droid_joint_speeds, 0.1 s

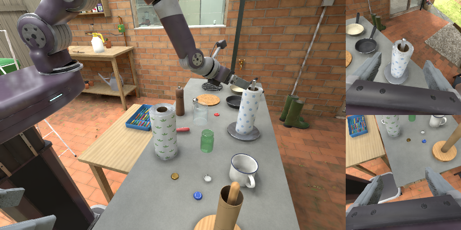R joints 28 23 26 128 74 44 -1, 322 -159 291, 17 66 -73, 98 -19 5, 94. L joints 18 52 13 89 31 -38 166, 623 445 293, 67 55 -49, 64 -77 0, 94. Torso joints 897. Base. Camera 596 -206 547, -29 78 -55, 95 32 -5

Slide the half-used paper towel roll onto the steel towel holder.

done
